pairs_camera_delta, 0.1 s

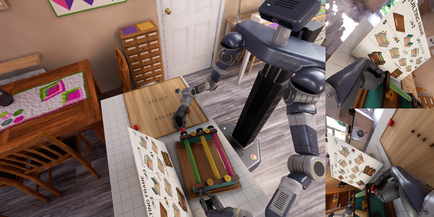R 106 103 911, 17 72 -68, -74 55 39, 11, tips 15 33 124, 23 58 125, 7 59 125, -10 40 66, -21 39 60. L 172 354 688, -40 -59 71, 76 -64 -10, 0, tips 16 -46 122, 24 -53 126, 5 -45 124, -10 -41 62, -22 -40 56. Base. Camera 1715, -10 -64 -76

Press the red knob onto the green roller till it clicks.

R: position x=+0 y=+0 z=+0 grip=-8 thumb thumb_x=+0 thumb_y=+4 thumb_z=+0 index index_x=+0 index_y=-5 index_z=+0 middle middle_x=+0 middle_y=-5 middle_z=+0 ring ring_x=+0 ring_y=+0 ring_z=+0 little little_x=+0 little_y=+0 little_z=+0 | L: position x=+0 y=+0 z=+0 thumb thumb_x=+0 thumb_y=+2 thumb_z=+0 index index_x=+0 index_y=+3 index_z=-1 middle middle_x=+0 middle_y=-4 middle_z=+1 ring ring_x=+0 ring_y=+0 ring_z=-1 little little_x=+1 little_y=+0 little_z=+0 | base forward=+0 left=+0 turn_left=+0.0
